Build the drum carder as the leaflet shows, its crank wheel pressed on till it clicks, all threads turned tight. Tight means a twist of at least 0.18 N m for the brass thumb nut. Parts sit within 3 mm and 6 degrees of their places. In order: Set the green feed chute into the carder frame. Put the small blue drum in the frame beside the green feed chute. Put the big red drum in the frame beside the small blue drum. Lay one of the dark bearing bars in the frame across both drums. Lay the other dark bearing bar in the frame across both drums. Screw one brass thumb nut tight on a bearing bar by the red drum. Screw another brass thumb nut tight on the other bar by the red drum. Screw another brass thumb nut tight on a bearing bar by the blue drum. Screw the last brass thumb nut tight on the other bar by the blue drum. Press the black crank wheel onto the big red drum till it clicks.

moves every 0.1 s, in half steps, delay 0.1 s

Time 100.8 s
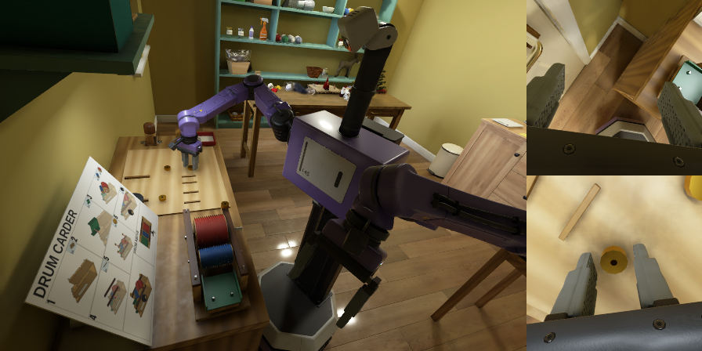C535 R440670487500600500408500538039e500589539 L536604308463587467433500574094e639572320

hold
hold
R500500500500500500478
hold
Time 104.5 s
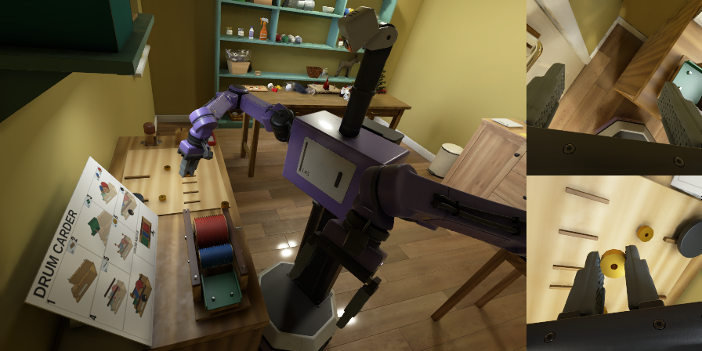C535 R447645440472595488438473426024e483599527 L536604308463587467433500574094e639572320

R515482444510456496500e455526446
R515482446512456494500e457518444
R517482448512458492500
R517484448514458488500
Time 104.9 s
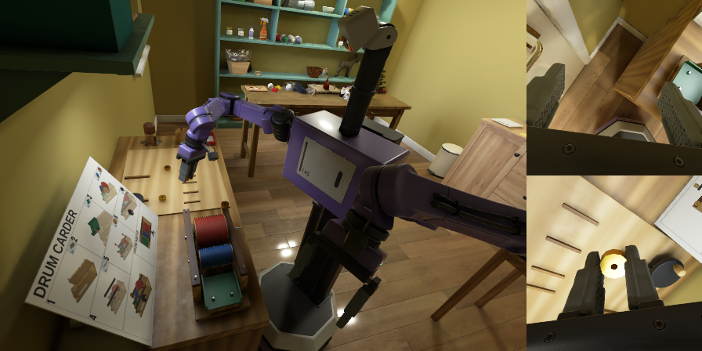C535 R449642429477597487460479411024e475604518 L536604308463587467433500574094e639572320

R517484450514460486500
R515484452516460484500
R515484452516460486500
R515486452516460486500
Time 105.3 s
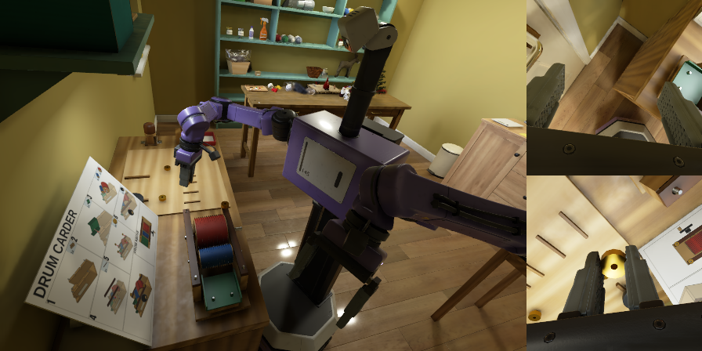C535 R452639420489599491483489402024e468606506 L536604308463587467433500574094e639572320

R517488448514460488500
R517494442510458490500
R519502434508458494500
R517516432504460496500e489508430
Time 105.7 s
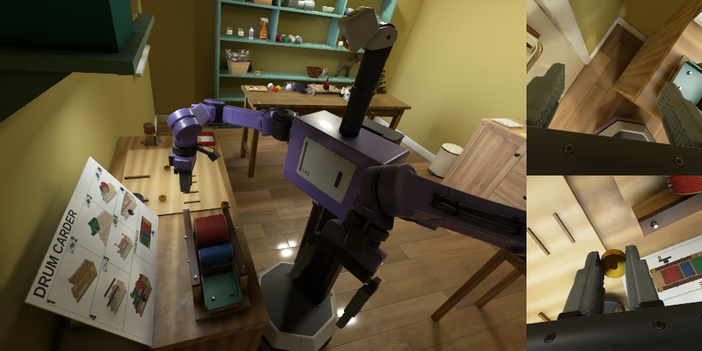C535 R455637411498600498507499400024e463604493 L536604308463587467433500574094e639572320

R515528436502464498500
R510540458500476500500
R504544480
R500532496
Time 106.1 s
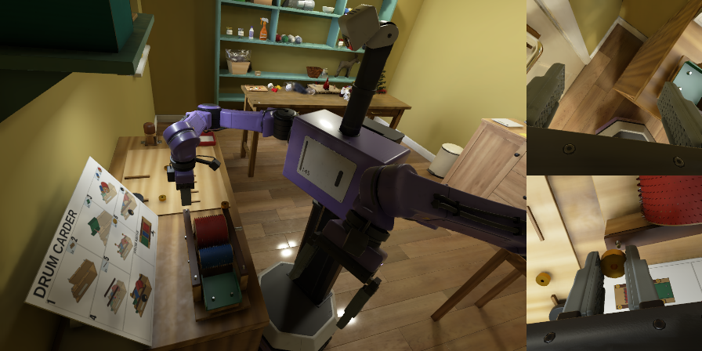C535 R457642400500600501529501404024e461605481 L536604308463587467433500574094e639571320

R500516500498500500500
R500502500
hold
hold
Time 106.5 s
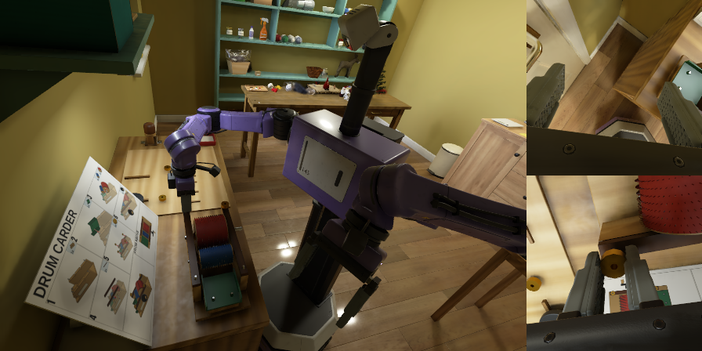C535 R457646399500600500531500405024e461607481 L536604308463587467433500574094e639571320

R500500500
R500504502
R500508502500500498500
R500510502
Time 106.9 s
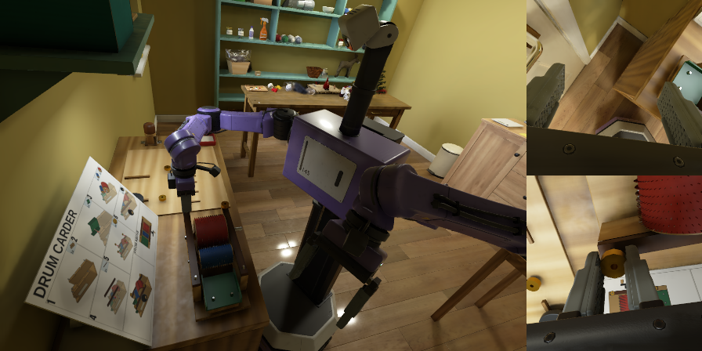C535 R457646399500600500530500405024e461607481 L536604308463587467433500574094e639571320

R500510500
R500512500
R500512500
R500512500
